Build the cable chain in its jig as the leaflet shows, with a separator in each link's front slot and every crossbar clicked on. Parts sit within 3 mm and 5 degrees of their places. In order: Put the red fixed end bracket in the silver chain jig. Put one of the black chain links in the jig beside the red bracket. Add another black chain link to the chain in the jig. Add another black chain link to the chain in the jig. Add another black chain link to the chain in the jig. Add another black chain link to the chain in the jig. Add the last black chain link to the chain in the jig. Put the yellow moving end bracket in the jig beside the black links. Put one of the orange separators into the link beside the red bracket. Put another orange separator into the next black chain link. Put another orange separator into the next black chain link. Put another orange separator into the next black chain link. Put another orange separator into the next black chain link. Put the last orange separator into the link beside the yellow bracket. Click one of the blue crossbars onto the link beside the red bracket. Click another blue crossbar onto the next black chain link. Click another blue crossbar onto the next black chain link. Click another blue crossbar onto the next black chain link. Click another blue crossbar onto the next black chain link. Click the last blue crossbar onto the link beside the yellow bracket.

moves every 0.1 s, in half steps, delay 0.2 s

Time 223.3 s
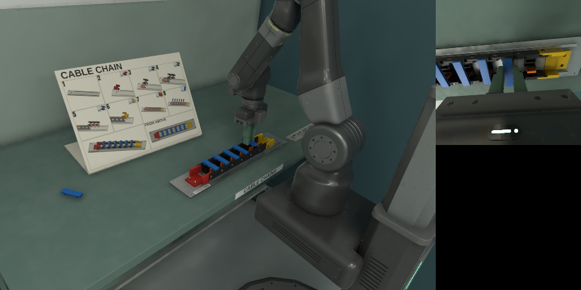C531 R537641485504600497569500572015e549499450

R498504499500500503500
R499504502502500504500
R500504500505500504500
R501506498506500505500
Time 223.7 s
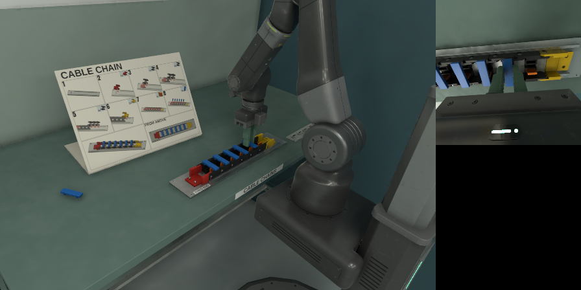C531 R537642485502600497569500572015e549499451

R501508498
R501510498
R501514498
R501516498
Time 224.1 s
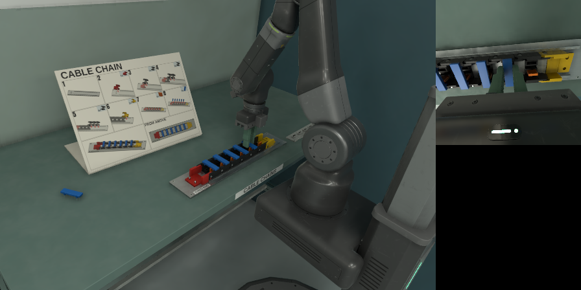C531 R537643485500600500569500572015e549499451

hold
hold
R501508498500500500510
R501502498500500500517
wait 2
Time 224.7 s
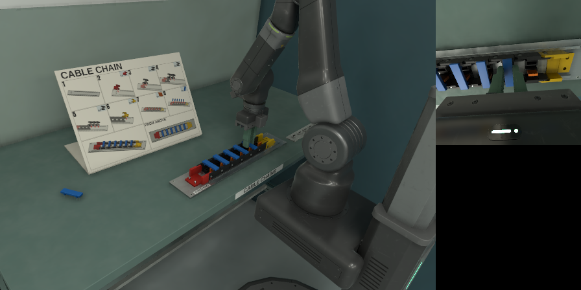C531 R537643485500600500569500572015e549499451

hold
R500498500
hold
hold
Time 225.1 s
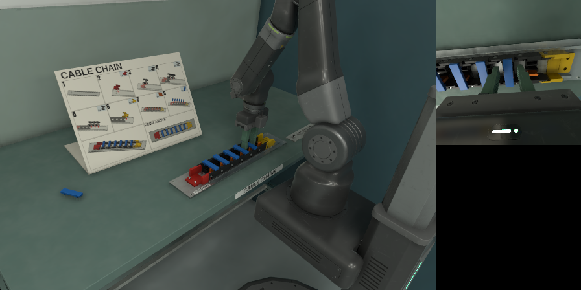C531 R537643485500600500569500572032e548499451

hold
R501490498
R501480498
R497464497
R490454494
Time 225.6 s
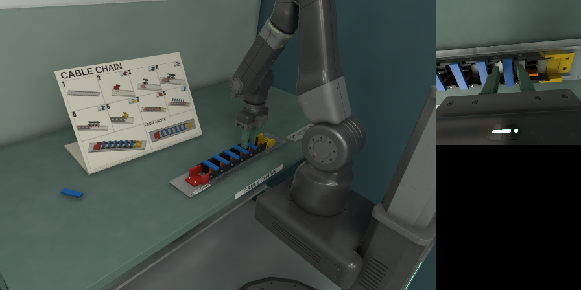C531 R537642485500600500569500572032e550498450

R472458484500496500500
R452470473500494500500
R426484461500492500500
R406492450500490500500
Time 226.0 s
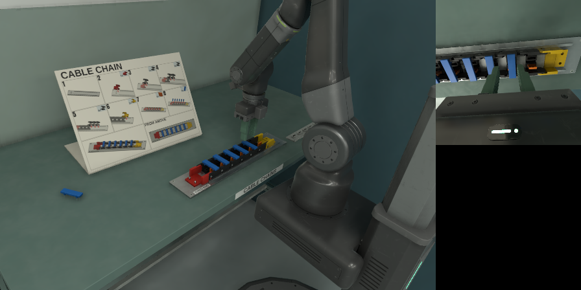C531 R533633483500600500568500574032e555495441

R394498443500488500500
R388500440499488502500
R385500438499488502500
R385500438499486502500
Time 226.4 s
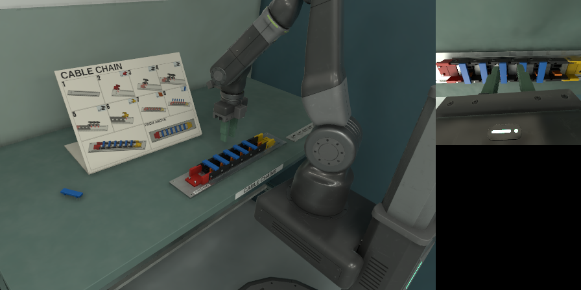C531 R512632472501600501562499578032e547496436

R387500439499486502500
R385502441499488502500
R385502441499488502500
R385500441499486502500
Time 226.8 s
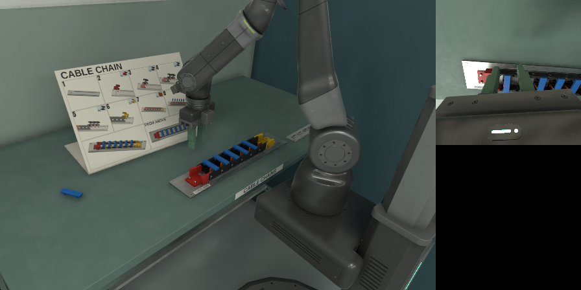C531 R488632458500600501554499584032e535500430

R387500439499486502500
R387500439499488502500
R387500439499488502500
R387500442499488502500
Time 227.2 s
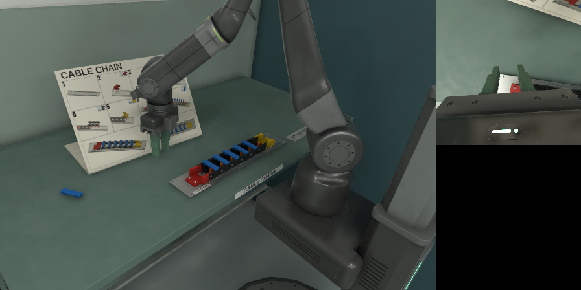C531 R464632445500600501546499589032e522507424

R388504440499486502500
R388510440499486502500
R393520441499488502500
R400526448499488502500
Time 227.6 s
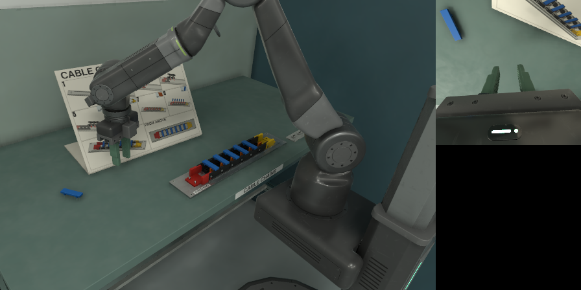C531 R439633432500600500537500593032e508517418

R417526456500490500500
R436522464500492500500
R458514475500494503500
R475508487500496503500
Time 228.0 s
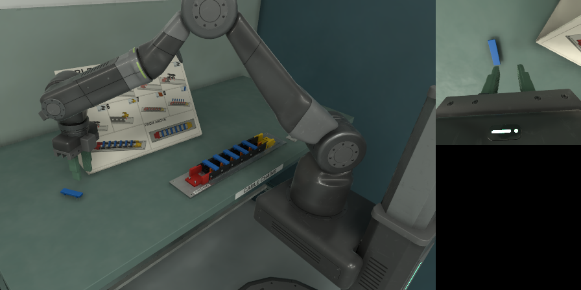C531 R419638421501600500530499595032e495531413

R490502494499498502500
hold
hold
hold
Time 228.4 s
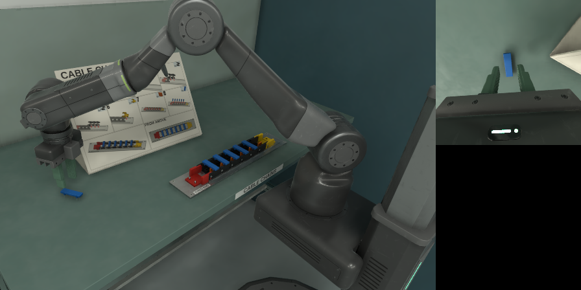C531 R414640418500600500527500596032e493534412

hold
hold
R504498501
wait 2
R503496500
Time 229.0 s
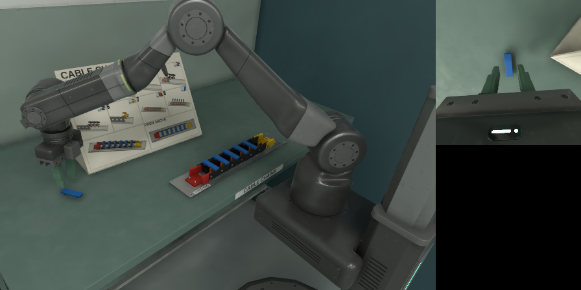C531 R414640418500600500527500596032e493534412

hold
R503498500
R503504500
R504510498500498500500
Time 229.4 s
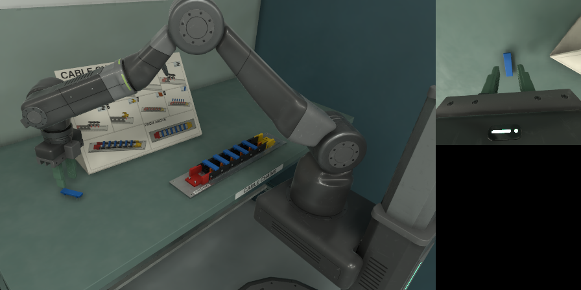C531 R414640418500600500527500596032e493533412

R504518498
R504526498500498500500
R503530500
R503528500
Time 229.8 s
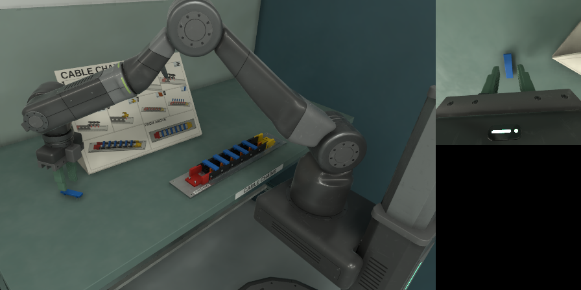C531 R414644418500600500526500597032e492535411

R503522500
R503514500
R503506500
hold
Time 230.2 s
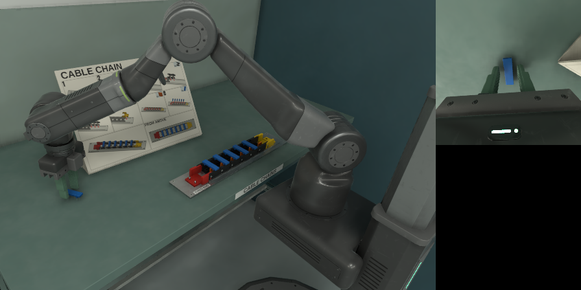C531 R414649418500600500526500597032e490538411

hold
R502498501502500501468
hold
hold
hold
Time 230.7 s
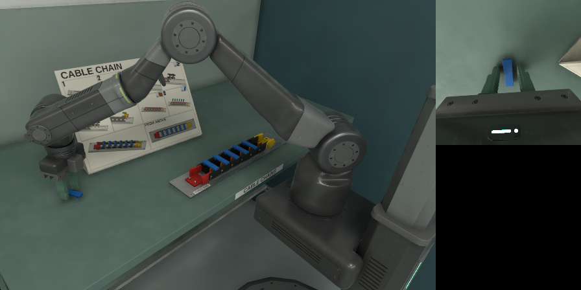C531 R414649418500600501526500597032e490538411

hold
hold
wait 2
R503488500
R503476500
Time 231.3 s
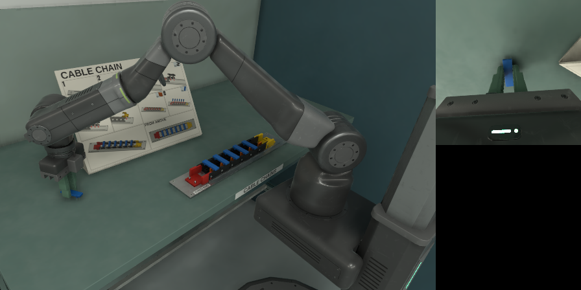C531 R414649418500600501526500597015e490538411

R507460501
R513446506
R531438516498502499500
R554440529498506499500
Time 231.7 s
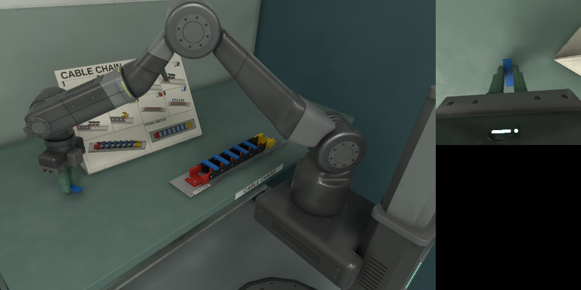C531 R415642419500600501526500597015e494533412

R579450543500508500500
R598464554501510498500
R610480561500512497500
R616490564500512497500
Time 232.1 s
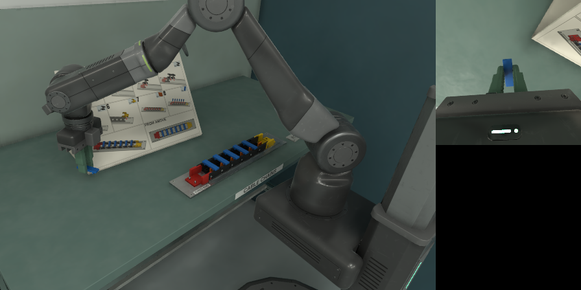C531 R430632428500600500531500595015e505520417

R621496565500512497500
R621498565500514497500
R618498565498514499500
R617498566501512498500
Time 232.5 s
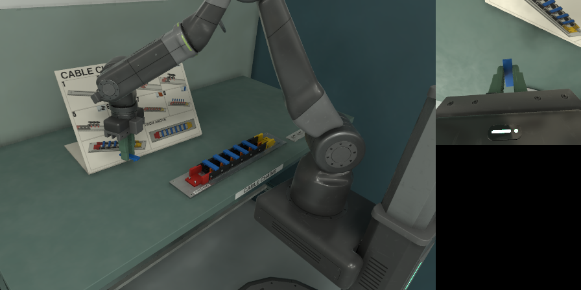C531 R455631442501600499540500592015e519508424

R618498565501512498500
R618498565500512497500
R618498565500512497500
R618498565500512497500
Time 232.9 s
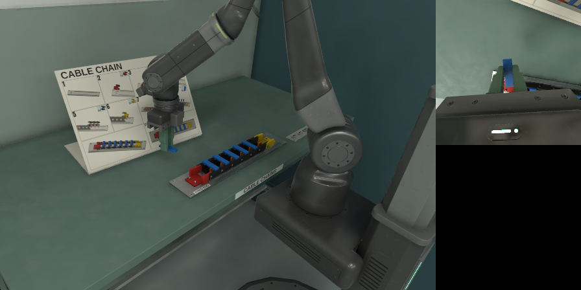C531 R480631456502600498548501588015e533501430

R618498565501512498500
R619500566501514498500
R617500566500514497500
R617500566500512497500
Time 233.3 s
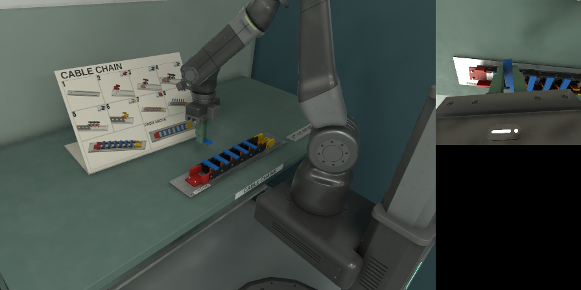C531 R508631471502600498558501582015e545497436

R615500565500512497500
R614502564501512498500
R602508559501512498500
R587516549500510497500
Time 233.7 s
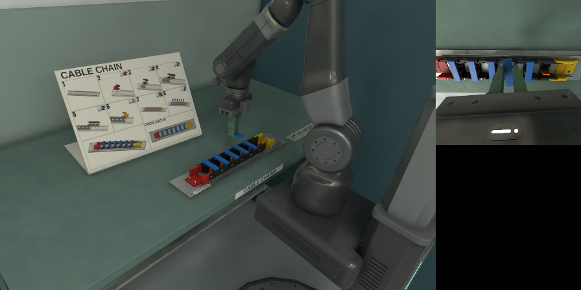C531 R529631484502600496564501577015e555495442

R564524538501508496500
R547530529503506497500
R526530516
R510524506
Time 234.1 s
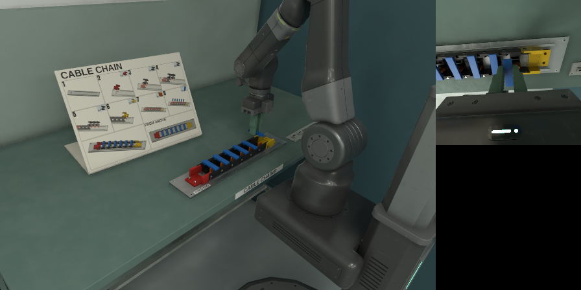C531 R544636492504600497569500573015e556497451

R502516501500500500500
R500510500
hold
hold
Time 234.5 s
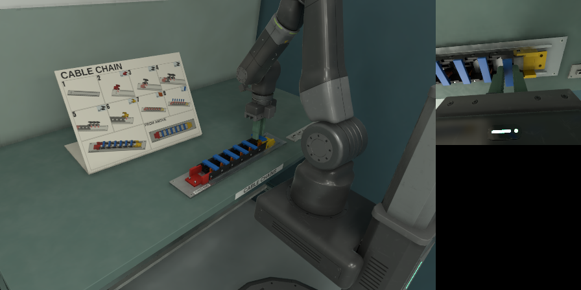C531 R545640493504600497569500572015e554499455

hold
hold
hold
R498500499
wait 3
R500504500
R500510500
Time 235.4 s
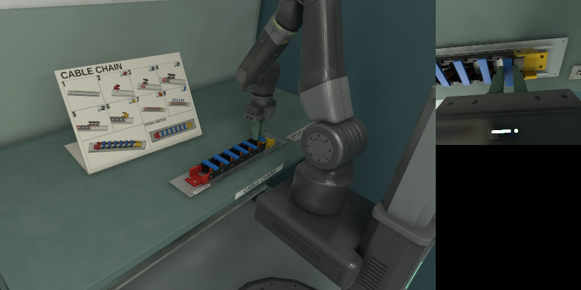C531 R545640493504600497569500572015e554499455

R500510500
R500506500
R500502500502500501500
R499502502503500503500
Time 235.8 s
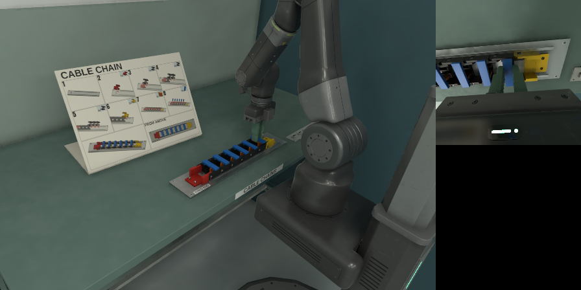C531 R545642493504600497569500572015e552500457

R500504500505500504500
R501506498505500507500
R501508498
R501512498502500501500
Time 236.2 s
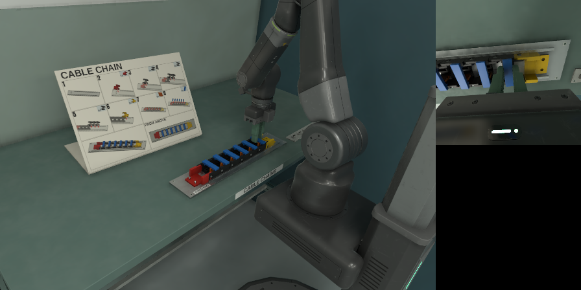C531 R545643493501600499569500572015e552500457

R501516498
R500518500
hold
hold
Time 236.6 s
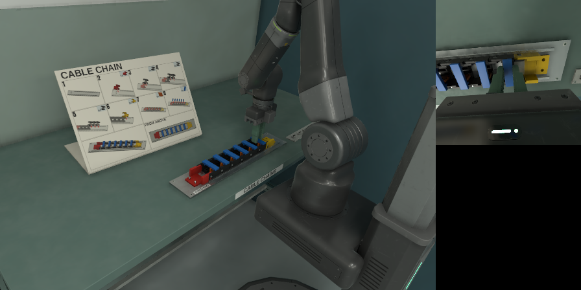C531 R545643493500600500569500572015e552500457

R500510500500500500510
R500504500500500500517
R500502500
hold
hold
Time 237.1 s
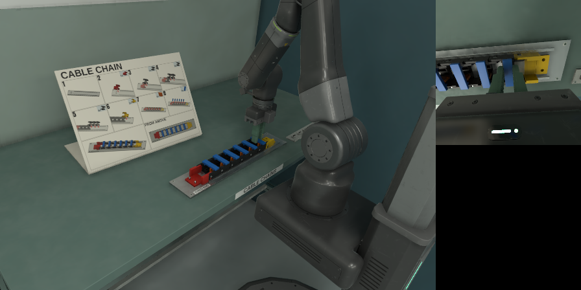C531 R545643493500600500569500572027e552500457

hold
hold
R501492498
R501482498
R501466498
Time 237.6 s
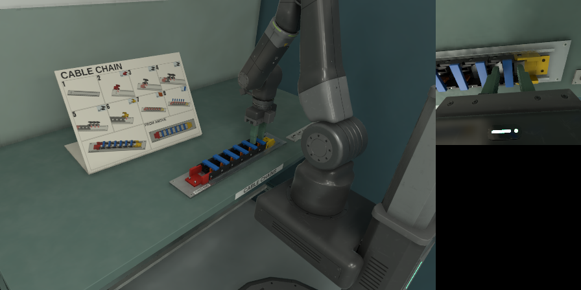C531 R545643494500600500569500572032e553500457

R500452497
R500440497
R500434500
R500432500
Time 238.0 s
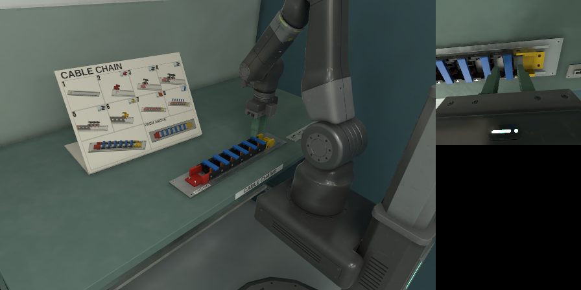C531 R545633493500600500569500572032e559495448

R500432500
R501438498
R501446498
R500462500
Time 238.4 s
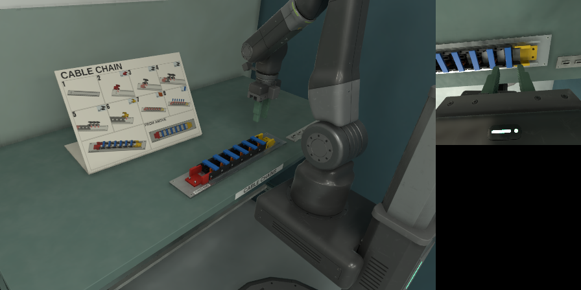C531 R545619493500600500569500572032e569492436

R500478500
R500490500
hold
hold
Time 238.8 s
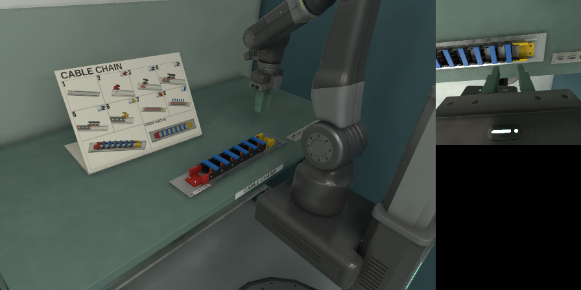C531 R545613493500600500569500572032e572491432

hold
hold
hold
hold
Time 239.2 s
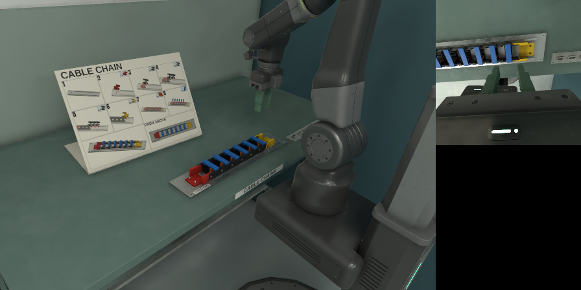C531 R545613493500600500569500572032e572491432

hold
hold
hold
hold
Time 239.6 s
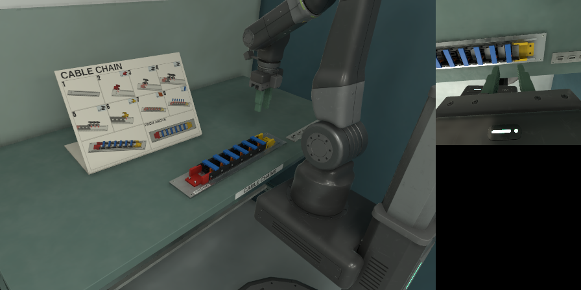C531 R545613493500600500569500572032e572491432

done
